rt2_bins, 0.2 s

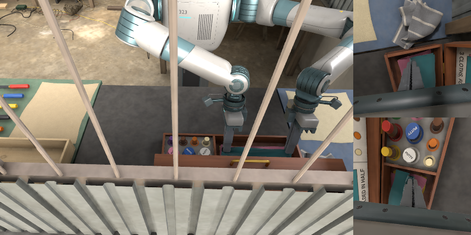R 674 110 59, 28 0 -96, -96 0 -28, 3. L 675 327 59, 28 0 -96, 96 0 28, 2. Base. Camera 1144 -45 784, -64 -3 -77, -3 100 -1

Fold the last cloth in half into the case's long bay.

0 120 128 121 128 129 128 252 121 128 120 128 130 128 255 128 128 128
